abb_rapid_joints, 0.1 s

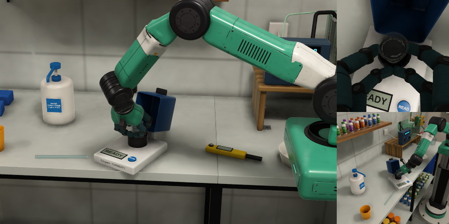R joints 15 62 82 125 -49 38, 577 -304 86, -13 -61 -78, -98 21 0, 34, tips 18 -24 146, 18 26 147, -18 6 141, -18 -6 141. Torso joints 913. Camera 401 1233 853, 4 -91 -42, -100 -6 2
MoveAbsJ [15.4,61.7,81.8,125.2,-49.2,38.3], vmax, fine, tool0;
g_MoveTo 33.8;
Set_thumb [18.4,-23.8,146.5];
Set_index [18.4,26.1,146.8];
Set_middle [-18.4,5.7,141.0];
Set_ring [-18.4,-6.1,141.2];
Set_torso [912.8];

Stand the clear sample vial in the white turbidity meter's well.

MoveAbsJ [15.4,61.7,81.9,125.2,-49.2,38.4], vmax, fine, tool0;
g_MoveTo 19.3;
Set_thumb [18.4,-12.8,143.5];
Set_index [18.4,9.1,141.8];
Set_middle [-18.4,1.7,139.0];
Set_ring [-18.4,-2.2,139.2];
